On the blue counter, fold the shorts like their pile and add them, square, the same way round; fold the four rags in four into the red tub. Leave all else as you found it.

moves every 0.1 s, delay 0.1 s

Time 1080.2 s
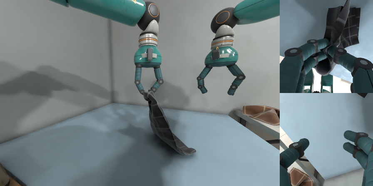C508 R573507340500600500430500571060t500461646i512538647m488538647e618448280 L508510332500600500600500507000t500509645i512496646m488496646e443447295 E495508

L502483498500498500500
L500483498500498500500e500489496
L500483498500498500500e501488496
L500483497
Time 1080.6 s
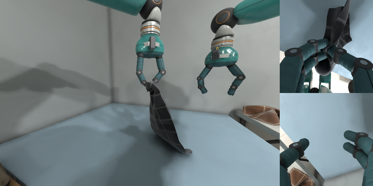C508 R573507340500600500430500571060t500461646i512538647m488538647e618448280 L509502331500600500600500510000t500509645i512496646m488496646e444443294 E495508

L500484497500499500500
L500481498500498500500
L497483497500497500500
L494485496500497500500
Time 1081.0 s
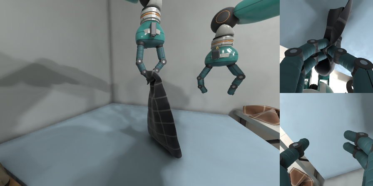C508 R573507340500600500430500571060t500461646i512538647m488538647e618448280 L509494330500600500599500512000t500509645i512496646m488496646e444439292 E495508

L491486496500497500500
L490486496499497500500
L490486496499497500500
L490487496500497500500
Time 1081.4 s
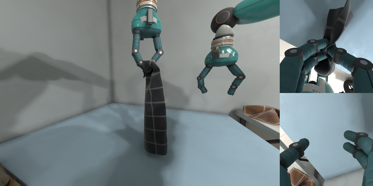C508 R573507340500600500430500571060t500461646i512538647m488538647e618448280 L505487328500600500599500517000t500509645i512496646m488496646e441435291 E495508

L492489496500497500500
L494492498500498500500
L497496499
hold
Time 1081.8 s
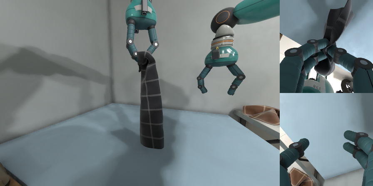C508 R573507340500600500430500571060t500461646i512538647m488538647e618448280 L502483327500600500598500521000t500509645i512496646m488496646e438433289 E495508

hold
hold
hold
hold
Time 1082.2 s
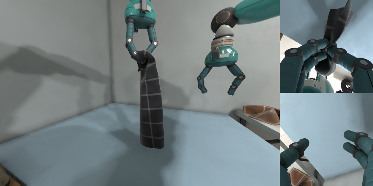C508 R573507340500600500430500571060t500461646i512538647m488538647e618448280 L502482326500600500598500521000t500509645i512496646m488496646e438433289 E495508

hold
hold
hold
hold
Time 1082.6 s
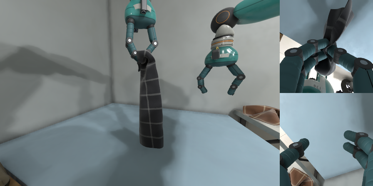C508 R573507340500600500430500571060t500461646i512538647m488538647e618448280 L502482326500600500598500521000t500509645i512496646m488496646e438433289 E495508

hold
hold
hold
hold
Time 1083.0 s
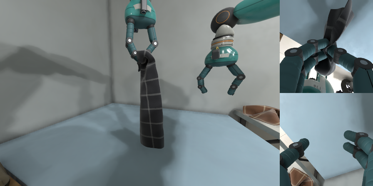C508 R573507340500600500430500571060t500461646i512538647m488538647e618448280 L502482326500600500598500521000t500509645i512496646m488496646e438433289 E495508

hold
hold
hold
hold
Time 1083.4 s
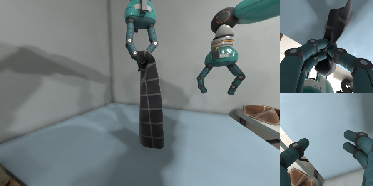C508 R573507340500600500430500571060t500461646i512538647m488538647e618448280 L502482326500600500598500521000t500509645i512496646m488496646e438433289 E495508

hold
hold
L497497499500498500500
L493495498500496500500
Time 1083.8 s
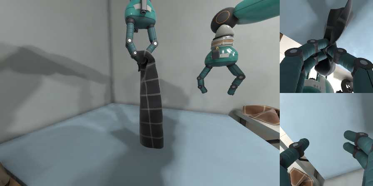C508 R573507340500600500430500571060t500461646i512538647m488538647e618448280 L502482326500600500598500521000t500509645i512496646m488496646e438433289 E495508

L489492496500494500500
L486490494500493500500
L485488494500492500500
L485488494499492500500
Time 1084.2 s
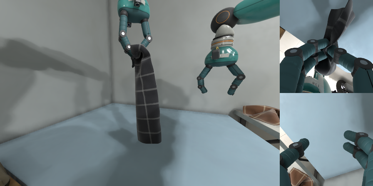C508 R573507340500600500430500571060t500461646i512538647m488538647e618448280 L496479324500600500595500531000t500509645i512496646m488496646e433431287 E495508

L485488495499492500500
L484489495500492500500t500473484
L485489494500493500500
L486489494500493500500
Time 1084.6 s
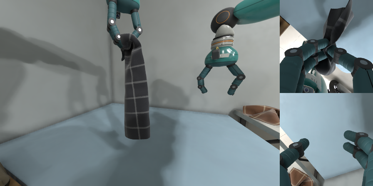C508 R573507340500600500430500571060t500461646i512538647m488538647e618448280 L489473322500600500591500542000t500509645i512496646m488496646e427428285 E495508

L488491496500494500500e490492492
L491494497500495500500
L496497499
L499499500
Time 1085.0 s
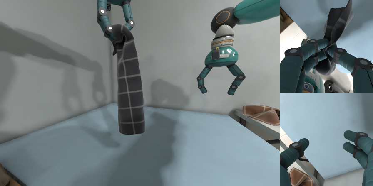C508 R573508340500600500430500571060t500461646i512538647m488538647e618448280 L485470320500600500587499550000t500509645i512496646m488496646e422425281 E495508

hold
hold
hold
hold
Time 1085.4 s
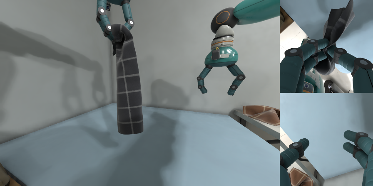C508 R573508340500600500430500571060t500461646i512538647m488538647e618448280 L485470320500600500587500550000t500509645i512496646m488496646e422425281 E495508

B500500504
B501500513
B501500525
B501499537
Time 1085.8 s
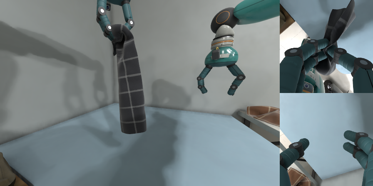C508 R572507341500600500429500571060t500461646i512538647m488538647e618448280 L484470320500600500586500551000t500509645i512496646m488496646e422425281 E495508

B502499548
B503499558
B503499565
B503499571
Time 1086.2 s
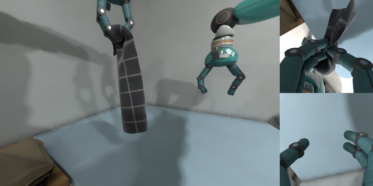C508 R560509343500600500427500568060t500461646i512538647m488538647e607449285 L473471319500600500584500554000t500509645i512496646m488496646e412426277 E495508

B503499573
B503499574
B503500573
B503500569
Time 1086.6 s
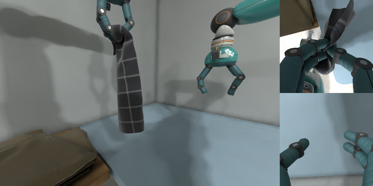C508 R566514336500600500428500569060t500461646i512538647m488538647e615454274 L479476314500600500585499552000t500509645i512496646m488496646e419431275 E495508

B503499564
B502499556
B502499547
B502499536
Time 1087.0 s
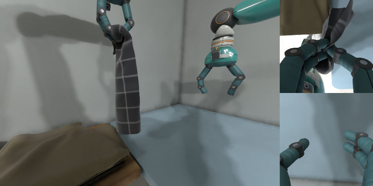C507 R567508338500600500428500570060t500461646i512538647m488538647e613449279 L479471317500600500586499551000t500509645i512496646m488496646e417426277 E495508

B501500524
B500500511
hold
R501500500500500500500
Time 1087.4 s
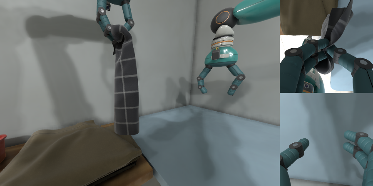C508 R572509336500600500430500572060t500461646i512538647m488538647e617449276 L484471317500600500587499549000t500509645i512496646m488496646e421426279 E495508

R501500500
hold
hold
hold
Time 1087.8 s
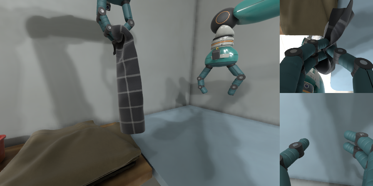C508 R572509337500600500430500572060t500461646i512538647m488538647e617449276 L484471317500600500587500549000t500509645i512496646m488496646e421426279 E495508

hold
hold
E501500
E516508
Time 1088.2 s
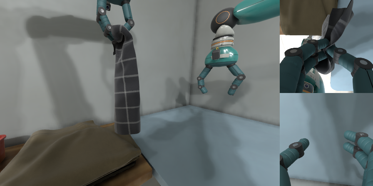C508 R572509337500600500430500572060t500461646i512538647m488538647e617449276 L484471317500600500587500549000t500509645i512496646m488496646e421426279 E495508

E544521
E577537
E601549
E607552
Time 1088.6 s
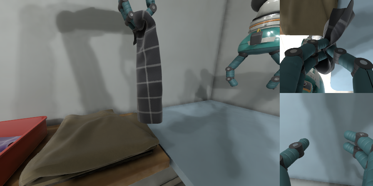C512 R587511329500600500442500581060t500461646i512538647m488538647e622452263 L497474323500600500593500536000t500509645i512496646m488496646e429429294 E511516

E593545
E562530
hold
hold
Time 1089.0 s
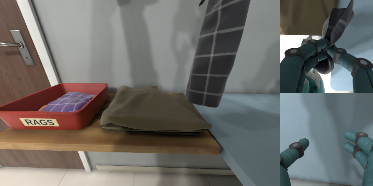C523 R619505279500600500480500598060t500461646i512538647m488538647e624446205 L534468311500600500600500495000t500509645i512496646m488496646e461423312 E529524

hold
hold
hold
hold
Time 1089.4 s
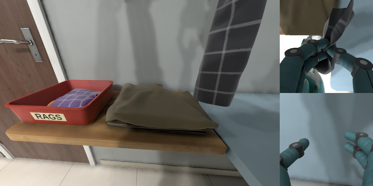C524 R622505274500600500484500599060t500461646i512538647m488538647e623445200 L538467309500600500600500490000t500509645i512496646m488496646e465422314 E530525

hold
hold
hold
hold
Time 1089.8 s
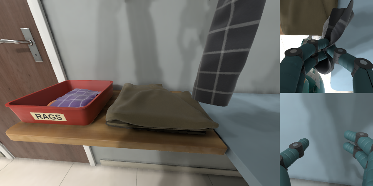C524 R622505274500600500484500599060t500461646i512538647m488538647e623445200 L538467309500600500600500490000t500509645i512496646m488496646e465422314 E530525

hold
hold
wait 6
L495500502
L490500503
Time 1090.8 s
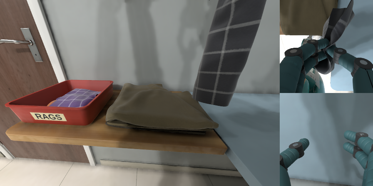C524 R622505274500600500484500599060t500461646i512538647m488538647e623445200 L538467309500600500600500490000t500509645i512496646m488496646e465422314 E530525

L484499505
L479499507500499500500
L477499507
L478499507
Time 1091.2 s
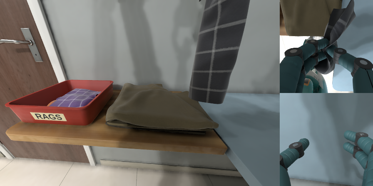C524 R622505274500600500484500599060t500461646i512538647m488538647e623445200 L531467312501600500600499491000t500509645i512496646m488496646e458423316 E530525

L478499507
L478499507500499501500
L478499507
L478499507
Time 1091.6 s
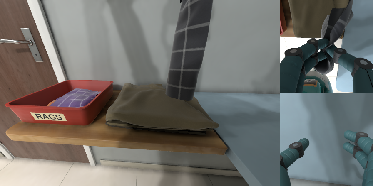C524 R622505274500600500484500599060t500461646i512538647m488538647e623445200 L522467315500600500600500492000t500509645i512496646m488496646e448424317 E530525

L477499507500499500500
L477499507e477501499
L478499508e478500498
L478499507
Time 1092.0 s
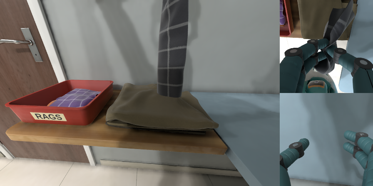C524 R622505274500600500484500599060t500461646i512538647m488538647e623446200 L511466318500600500600500493000t500509645i512496646m488496646e439425318 E530525

L478500506500499500500
L477501506
L477500505500500499500
L477500505500500498500
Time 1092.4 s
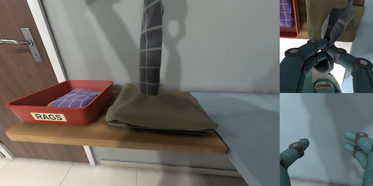C524 R622505274500600500484500599060t500461646i512538647m488538647e623446200 L502467321500600500600500494000t500509645i512496646m488496646e429426317 E530525

L477501505
L477501505499500499500
L477500505499499499500
L477501504500499499500
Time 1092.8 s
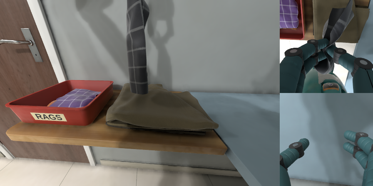C524 R622505274500600500484500599060t500461646i512538647m488538647e623446200 L491467323503600500600497494000t500509645i512496646m488496646e418429315 E530525

L477501504500500498500
L477501505500500498500
L477500505
L477500505500500499500
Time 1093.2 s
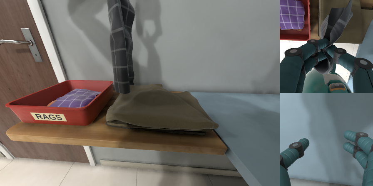C524 R622505274500600500484500599060t500461646i512538647m488538647e623446200 L481467325506600499600494495000t500509645i512496646m488496646e408432312 E530525

L477501504500499499500
L477501504500499499500
L482500504500500499500
L488500503500500499500
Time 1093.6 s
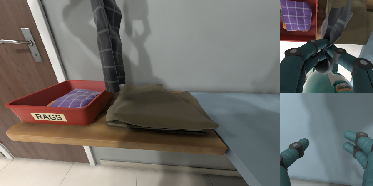C524 R622505274500600500484500599060t500461646i512538647m488538647e623446200 L471468327508600499600492495000t500509645i512496646m488496646e399435308 E530525

L494501501
hold
L500500500
hold
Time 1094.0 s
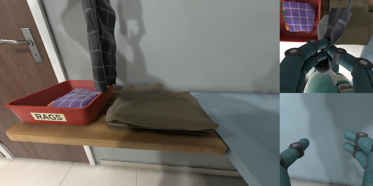C524 R622505274500600500484500599060t500461646i512538647m488538647e623446200 L467468328509600499600491495000t500509645i512496646m488496646e396436306 E530525

hold
hold
hold
hold
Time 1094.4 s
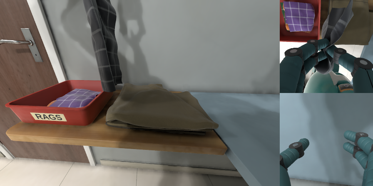C524 R622505274500600500484500599060t500461646i512538647m488538647e623446200 L467468328508600499600492495000t500509645i512496646m488496646e396436306 E530525

hold
hold
hold
hold
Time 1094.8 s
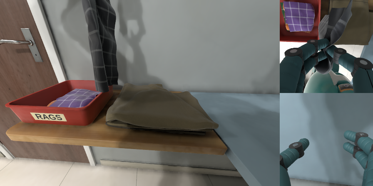C524 R622505274500600500484500599060t500461646i512538647m488538647e623446200 L467468328508600499600492495000t500509645i512496646m488496646e396436306 E530525

hold
hold
hold
hold
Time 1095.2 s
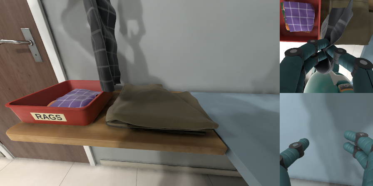C524 R622505274500600500484500599060t500461646i512538647m488538647e623446200 L467468328508600499600492495000t500509645i512496646m488496646e396436306 E530525

hold
hold
hold
hold
